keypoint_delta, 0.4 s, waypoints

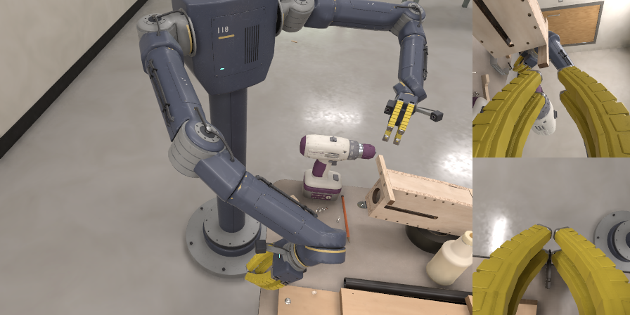R 34 824 403, -64 76 8, 13 0 99, 2. L 434 613 709, -50 2 -87, -1 -100 -2, 17. Camera 852, -1 70 71, 100 1 0

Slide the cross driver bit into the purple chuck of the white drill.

R500520502499500484500500507 L500500500500504500500495500
